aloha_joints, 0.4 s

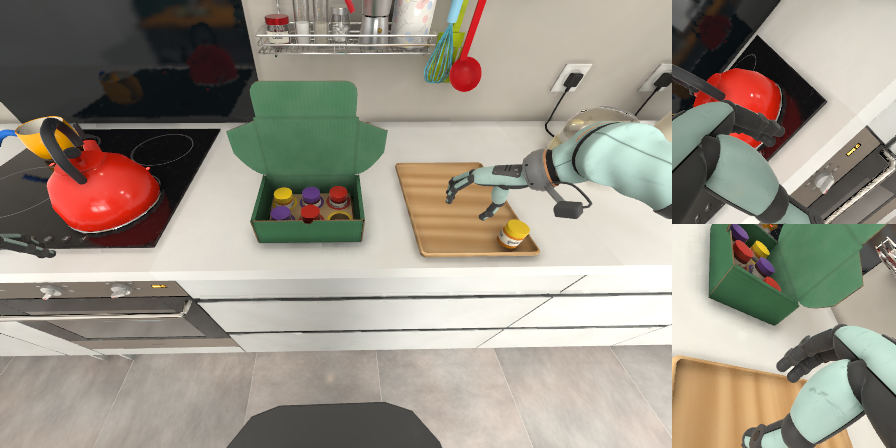R joints 45 85 -32 111 120 -60 -3, 483 -274 1017, 8 10 -99, 62 78 13, 55, tips 12 6 105, 18 73 105, 3 73 105. L joints -30 72 54 130 107 -90 47, 328 449 1037, 0 0 -100, -100 0 0, 81, tips 13 10 103, 18 -89 104, 3 -89 105. Torso joints 243. Base. Head -2 42. Camera 140 -2 1366, 66 -2 -75, -3 -100 0
[-0.520, 1.265, 0.941, 2.277, 1.867, -1.577, 0.817, 1.00, 0.013, 0.010, 0.103, 0.018, -0.089, 0.104, 0.003, -0.089, 0.105, 0.793, 1.485, -0.557, 1.938, 2.094, -1.048, -0.051, 0.68, 0.012, 0.006, 0.105, 0.018, 0.073, 0.105, 0.003, 0.073, 0.105, 0.243, 0.000, 0.000, 0.000, -0.030, 0.728]

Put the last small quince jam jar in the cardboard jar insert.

[-0.519, 1.267, 0.940, 2.277, 1.866, -1.577, 0.818, 1.00, 0.013, 0.010, 0.103, 0.018, -0.089, 0.104, 0.003, -0.089, 0.105, 0.547, 1.622, -0.400, 1.760, 2.417, -1.089, -0.443, 0.69, 0.012, 0.005, 0.105, 0.018, 0.073, 0.105, 0.003, 0.073, 0.105, 0.243, 0.000, 0.000, 0.000, -0.029, 0.728]
